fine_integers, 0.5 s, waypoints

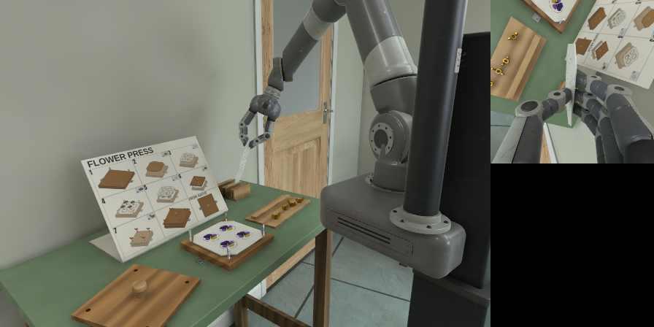R 627 -1 1045, 18 43 -89, 66 62 43, 0, tips 0 -11 175, 30 9 177, 0 8 178, -30 8 178. Base. Camera -293 671 1279, 79 -55 -27, -58 -81 -3
62715,-114,104526,11524,28238,7433,0,0,-1117,17546,3034,918,17708,0,824,17819,-3034,793,17784,0,0,0

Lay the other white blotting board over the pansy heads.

51578,6686,102141,3999,29389,12432,0,0,683,16746,3034,136,17356,0,-345,17341,-3034,-308,17284,-11,0,-1
